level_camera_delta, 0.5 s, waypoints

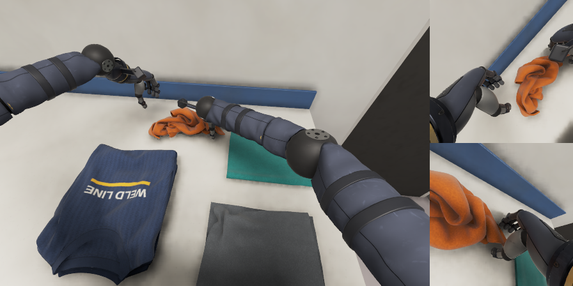R 9 560 564, 0 100 2, 40 -2 92, 57, tips 15 11 124, 21 83 125, 4 84 125, -13 81 122, -27 82 110. L -229 422 579, 3 100 5, -40 5 -91, 50, tips 15 -15 125, 21 -79 126, 4 -79 126, -12 -80 122, -28 -82 110. Base. Head 6 49. Camera 1375, 0 75 66, 100 0 0

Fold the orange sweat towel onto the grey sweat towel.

R501503500500500500495t500502501i500497500m500496500r500499500l500500500 L500500501500500500499t500499500i500500500m500501500r500500500l500500500 E500500
